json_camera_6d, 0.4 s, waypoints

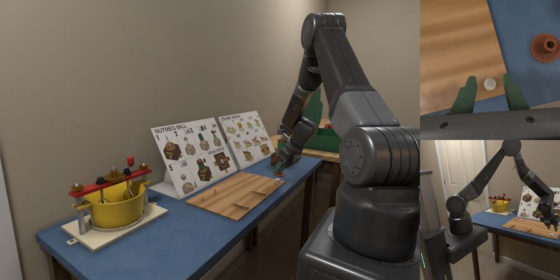R 302 130 1123, -33 77 54, 73 -15 66, 37. Base. Camera 434, 0 -98 -21
{"arm": {"position": [0.302, 0.130, 1.123], "rotation": [-0.595, -0.619, 0.513, 0.731, -0.152, 0.665], "gripper": 0.037}, "base": [0.000, 0.000, 0.000]}

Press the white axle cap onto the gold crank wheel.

{"arm": {"position": [0.301, 0.145, 1.126], "rotation": [-0.594, -0.618, 0.515, 0.732, -0.148, 0.665], "gripper": 0.037}, "base": [0.000, 0.000, 0.000]}
